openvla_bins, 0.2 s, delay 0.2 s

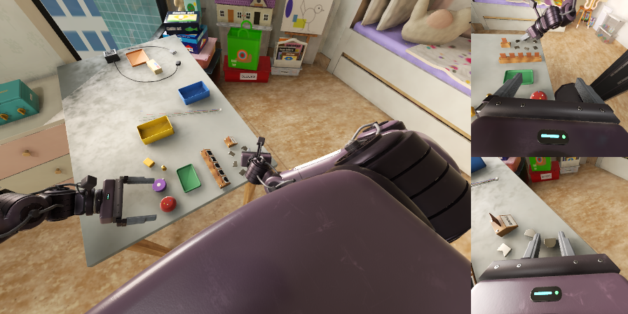R 81 -23 813, 5 -34 94, 100 6 -3, 36. L -253 124 572, 86 5 51, 27 80 -54, 110. Camera 700, 0 -52 -85

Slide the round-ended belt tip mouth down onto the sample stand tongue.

128 128 128 128 128 128 0 128 128 128 128 128 128 255
